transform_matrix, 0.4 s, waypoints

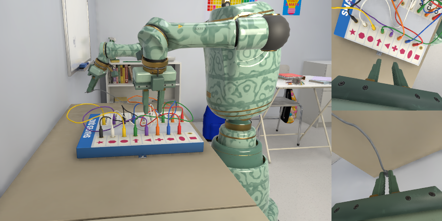R 706 -139 105, 45 -14 -88, 31 95 0, 10. L 467 454 154, 2 -26 -97, -99 -13 2, 30. Base. Camera 549 1228 359, -15 -95 -26, -99 15 1
right matrix: -0.838 0.313 0.447 0.706 0.279 0.950 -0.143 -0.139 -0.469 0.005 -0.883 0.105; gripper: 0.010
left matrix: 0.133 -0.991 0.020 0.467 -0.957 -0.134 -0.256 0.454 0.256 0.015 -0.966 0.154; gripper: 0.030
base: 0.000 0.000 0.000

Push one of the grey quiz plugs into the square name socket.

right matrix: -0.784 0.602 0.152 0.639 0.591 0.799 -0.114 -0.071 -0.190 0.001 -0.982 0.133; gripper: 0.000
left matrix: 0.133 -0.991 0.021 0.467 -0.957 -0.134 -0.257 0.453 0.257 0.014 -0.966 0.155
